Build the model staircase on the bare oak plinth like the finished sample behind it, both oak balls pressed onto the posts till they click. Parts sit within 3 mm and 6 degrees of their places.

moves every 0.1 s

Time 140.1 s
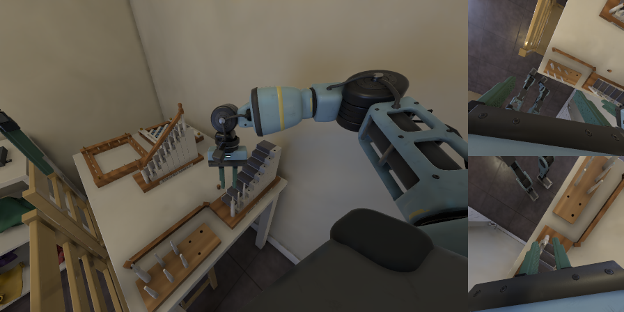C538 R496596332500597475400500500026e570526330 L422540281500600500554500584110e384510220 E471538

R465510461
R465512461
R466513461
R467513462
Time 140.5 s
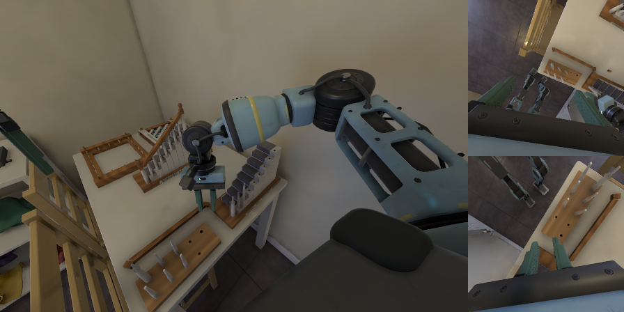C538 R481601315500597474400500500026e555526330 L422540281500600500554500584110e384510220 E471538

R467515463
R469516466e463504493
R473517470
R481518477
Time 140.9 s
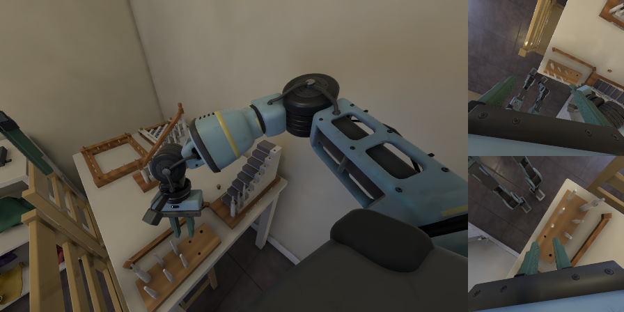C538 R467607300500597474400500500026e538528327 L422540281500600500554500584110e384510220 E471538

R489518485
R494514492
R498507497
hold
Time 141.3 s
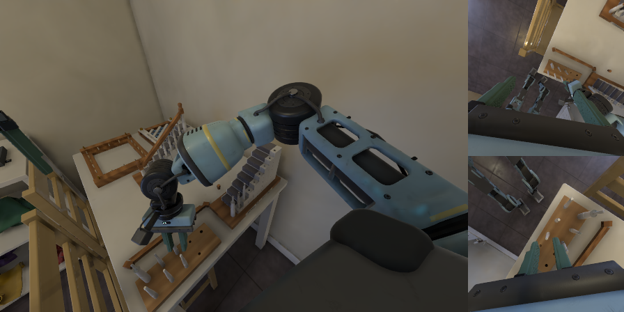C538 R464613296500597474400500500026e533532326 L422540281500600500554500584110e384510219 E471538

hold
hold
R500510499500499501500
R500520498499499501500
